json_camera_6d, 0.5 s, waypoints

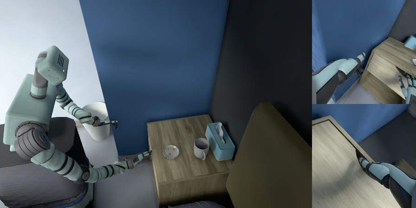R -41 360 1339, 82 25 51, 49 -77 -40, 14, tips 58 74 72, 25 97 99, 5 104 104. L -277 179 1352, 66 75 -3, -44 36 -82, 0, tips 55 -80 67, 20 -68 88, 4 -71 93. Base. Camera 1546, -3 -76 -65
{"right": {"position": [-0.041, 0.360, 1.339], "rotation": [-0.293, -0.585, 0.756, 0.492, -0.771, -0.405], "gripper": 0.014, "thumb": [0.058, 0.074, 0.072], "index": [0.025, 0.097, 0.099], "middle": [0.005, 0.104, 0.104]}, "left": {"position": [-0.277, 0.179, 1.352], "rotation": [0.610, -0.554, -0.566, -0.441, 0.356, -0.824], "gripper": 0.000, "thumb": [0.055, -0.080, 0.067], "index": [0.020, -0.068, 0.088], "middle": [0.004, -0.071, 0.093]}, "base": [0.000, 0.000, 0.000]}

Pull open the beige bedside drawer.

{"right": {"position": [-0.017, 0.358, 1.344], "rotation": [-0.292, -0.584, 0.757, 0.499, -0.769, -0.401], "gripper": 0.000, "thumb": [0.058, 0.074, 0.072], "index": [0.024, 0.082, 0.103], "middle": [0.005, 0.086, 0.109]}, "left": {"position": [-0.277, 0.179, 1.352], "rotation": [0.609, -0.554, -0.567, -0.442, 0.356, -0.823], "gripper": 0.000, "thumb": [0.054, -0.081, 0.067], "index": [0.020, -0.068, 0.089], "middle": [0.004, -0.070, 0.093]}, "base": [0.000, 0.000, 0.000]}
